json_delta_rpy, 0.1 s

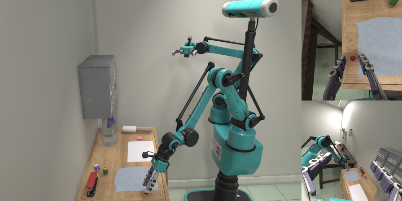R 343 -107 1401, 38 92 -7, 92 -38 -1, 116. L 603 437 847, 43 7 -90, 17 -98 0, 40. Camera 652 1391 1620, -7 -94 -33, -100 7 0

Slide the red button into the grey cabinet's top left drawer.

{"left": {"position": {"x": 0.6, "y": 0.4, "z": -2.4}}}
